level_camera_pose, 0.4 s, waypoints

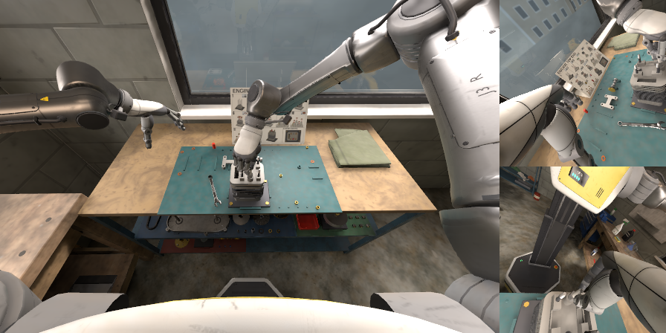R 1 446 358, 0 100 0, -48 0 -88, 0, tips 17 39 134, 17 63 136, 7 47 80, -11 43 71. L -284 374 446, 0 100 0, -58 0 -81, 104, tips 8 13 132, 25 -115 134, 7 -115 134, -11 -116 130. Base. Head 0 50. Camera 670, 0 77 64, 100 0 0
R500612340500600500452500412000t500500500i500500500m500500500r500500500 L429593361500600500442500419104t500500500i500500500m500500500r500500500 B500500500 E500500

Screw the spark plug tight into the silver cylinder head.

R501611339500600500401500488000t501510496i502490496m500500496r500500495 L430593361500600500442500419104 B500500501
